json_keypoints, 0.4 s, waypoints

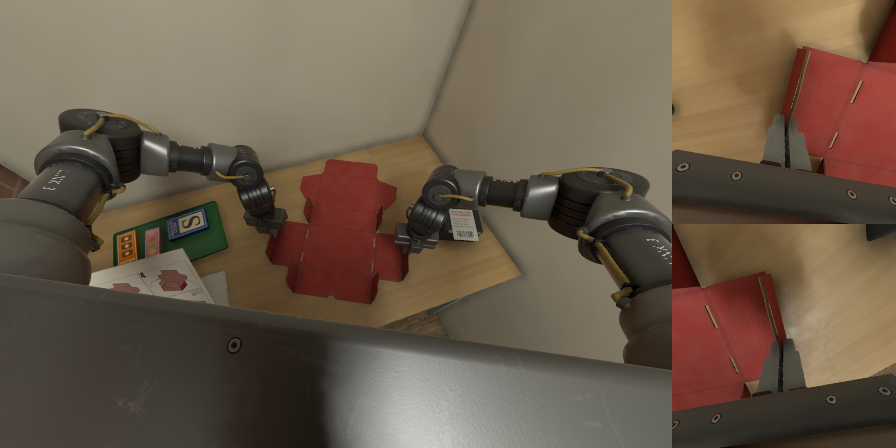R 459 -166 847, 0 -1 -100, -1 -100 1, 2. L 461 259 847, 0 0 -100, -1 -100 0, 2. Base. Head 8 60. Camera 116 9 1564, 49 7 -87, 14 -99 0
{"right": {"points": [459.0, -165.0, 967.1, 458.8, -154.7, 847.1, 458.6, -176.7, 847.2]}, "left": {"points": [461.2, 258.7, 966.9, 461.0, 248.2, 846.9, 461.2, 270.3, 847.0]}, "base": [0.0, 0.0, 0.000], "head": [0.136, 1.053]}

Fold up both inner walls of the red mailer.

{"right": {"points": [459.2, -160.3, 990.9, 459.1, -150.5, 870.8, 458.9, -170.7, 870.9]}, "left": {"points": [460.7, 254.1, 990.7, 460.6, 244.0, 870.7, 460.7, 264.0, 870.7]}}
